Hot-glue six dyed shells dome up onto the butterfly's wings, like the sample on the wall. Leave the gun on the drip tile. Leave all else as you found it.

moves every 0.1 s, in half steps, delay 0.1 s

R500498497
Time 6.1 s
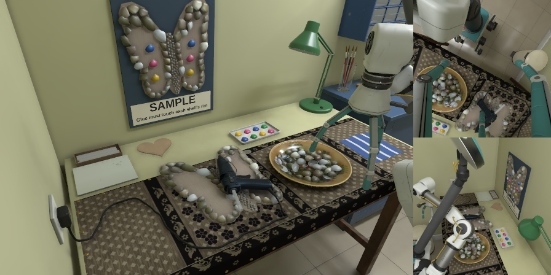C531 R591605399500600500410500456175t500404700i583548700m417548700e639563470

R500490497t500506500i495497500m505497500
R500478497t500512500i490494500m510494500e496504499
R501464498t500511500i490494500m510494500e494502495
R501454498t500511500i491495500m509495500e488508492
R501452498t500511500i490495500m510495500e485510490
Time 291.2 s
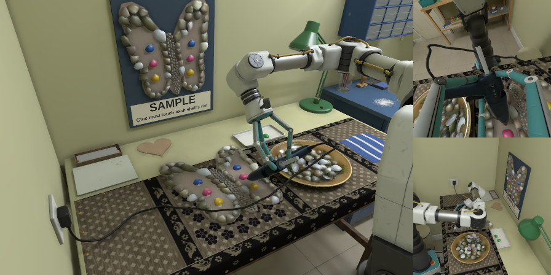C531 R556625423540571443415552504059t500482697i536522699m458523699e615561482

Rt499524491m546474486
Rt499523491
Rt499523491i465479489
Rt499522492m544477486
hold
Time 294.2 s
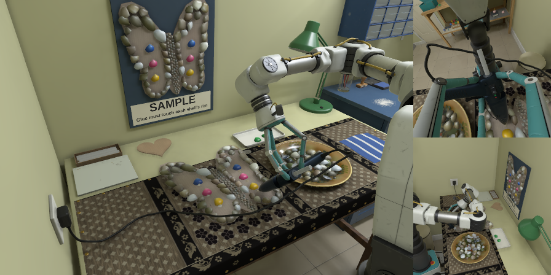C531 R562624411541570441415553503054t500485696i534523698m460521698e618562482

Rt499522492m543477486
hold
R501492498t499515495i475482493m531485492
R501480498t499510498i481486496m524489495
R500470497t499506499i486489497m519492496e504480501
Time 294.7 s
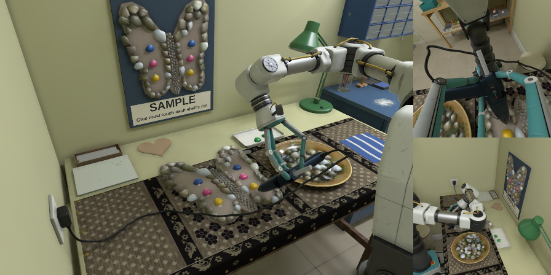C531 R562623411541570441415553503053t500484697i536521698m463520698e618562482

R498466496503500503500t499505499i489492498m516493497
R498470493508498507500t499504499i491496499m513494498
R497480492514498512500t499504499i493498499m512493498
R498488487521498518500t499503499i494499499m511493498
R497494485527500523500i495500499m511493498
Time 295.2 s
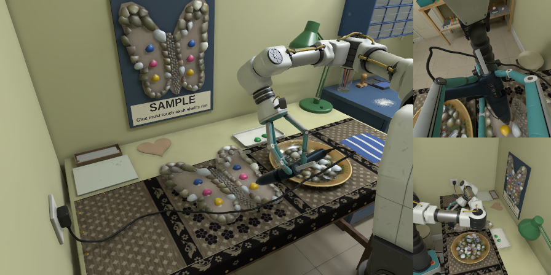C531 R562619411539574445413549505058t500482698i537520698m460523699e619558482

R497498485532500527500i496500500m511493499
R497498485533500526500t499503500m511493499
R496498486529500522500
R498498487521500518500t499502499m512492498
R498498490514500512500i497500500
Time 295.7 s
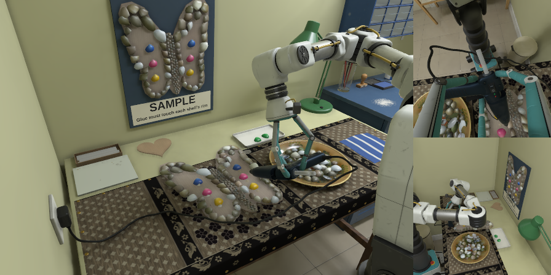C531 R560620410525589462406532513060t500481698i537521699m458523699e621553483

hold
hold
hold
hold
hold
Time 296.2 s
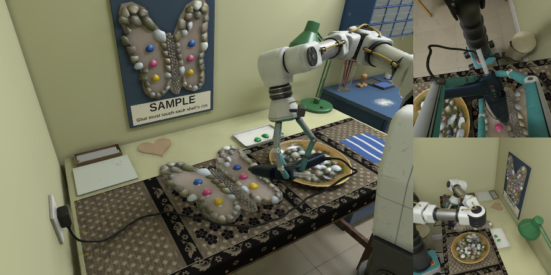C531 R560621409522591466405528515061t500480698i537521699m458523699e621552483

B505506501
B512519503
B520533504
B526543505
Ri498501500m512492499 B530548506
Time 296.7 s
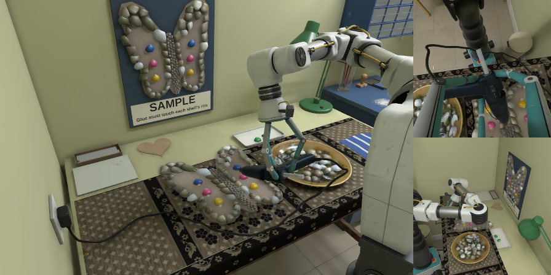C531 R549621408522591465405528514061t500480698i537521699m458523699e611552481

B530549506
B528544506
B523535505
B516523504
B507510502
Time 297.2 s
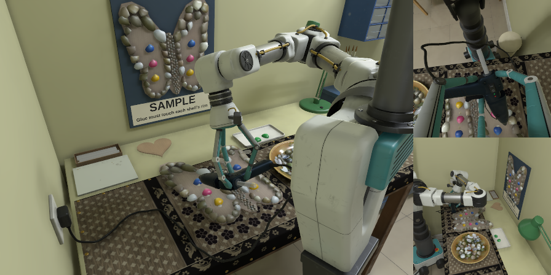C531 R518621399523591467405529512061t500480698i537521699m457522699e579552476

hold
hold
hold
hold
hold
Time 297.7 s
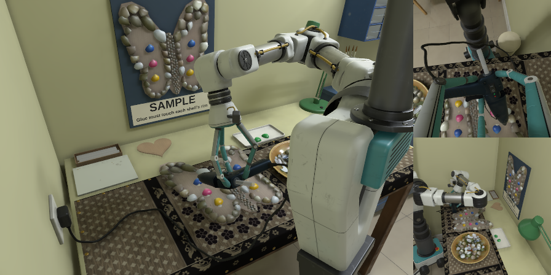C531 R520621401523591466405528512061t500480698i537521699m457522699e579552476

hold
hold
hold
hold
R483500504503500503500
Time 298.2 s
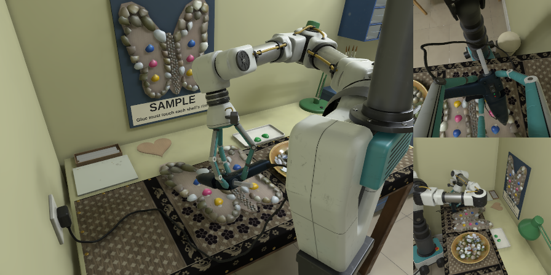C531 R519621400523591466405528512061t500480698i537521699m457522699e577552475

R465502510505498504500
R439506519508498507500
R418510525509498508500
R399514532512498510500
R387516537514496512500
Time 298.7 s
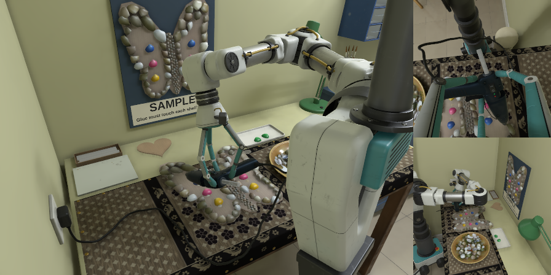C531 R509622404520593470404525512061t500480698i537521699m457522699e572552475

R378518540515496513500e428504483
R374518542514496515500e426502479
R373518541514496515500e426502476
R373518541515496516500e426506473
R373518541515496516500e425508470
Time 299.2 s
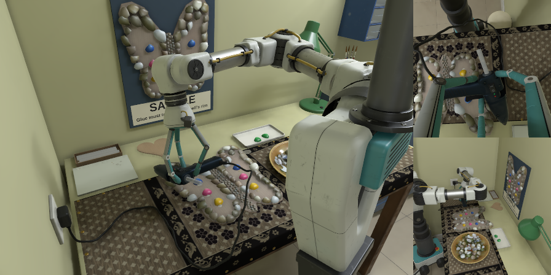C531 R484627413513597478402516511061t500480698i537521699m457522699e557553471

R374518542517496514500e430508468
R374518542517498514500e428508464
R374520542517498514500e428510462
R373520541515496516500e427510459
R371520542515496516500e428512454
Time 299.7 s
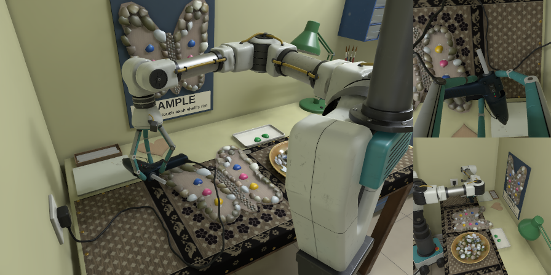C531 R457632423505599489401506509061t500480698i537521699m457522699e541554464

R373518544515496516500e427512450
R375518541515496516500e423514445
R384522537514498515500e429516444
R395526533512498513500
R414534526511498509500
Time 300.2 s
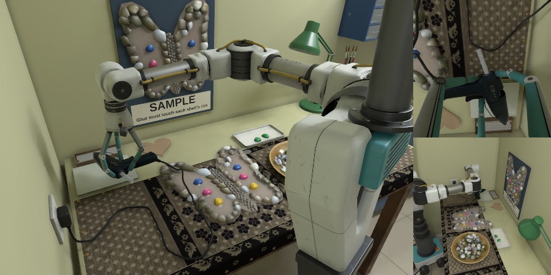C531 R432636432496600498400496507061t500480698i537521699m457522699e526557454

R430542517508498507500
R448550508
R461556503
R470552501503500503500
R477542499
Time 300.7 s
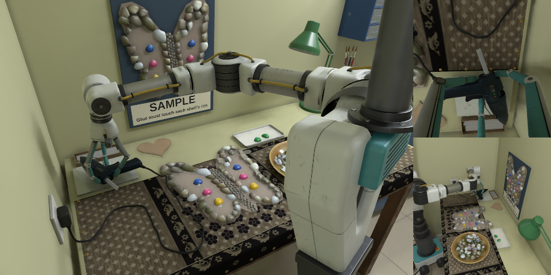C531 R419646436493600501400493505061t500480698i537521699m458522699e516563444

R486526498
R494512498m513493498
hold
hold
hold
